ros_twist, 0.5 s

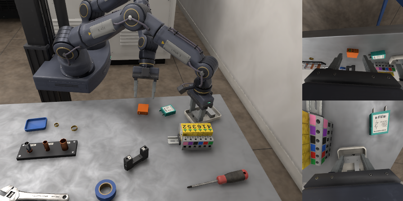R 619 -391 874, 0 0 -100, -44 90 0, 53. L 399 -320 898, -1 -64 -77, 100 -1 0, 64. Camera 444 -1119 1525, -1 77 -63, 100 5 4

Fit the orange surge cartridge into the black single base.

right_twist: {linear: {x: -0.002, y: -0.004, z: 0.063}, angular: {x: 0.00, y: -0.01, z: 0.02}}
right_gripper: {position: 0.040}
left_twist: {linear: {x: -0.001, y: -0.030, z: -0.043}, angular: {x: -0.02, y: -0.01, z: 0.00}}
left_gripper: {position: 0.064}
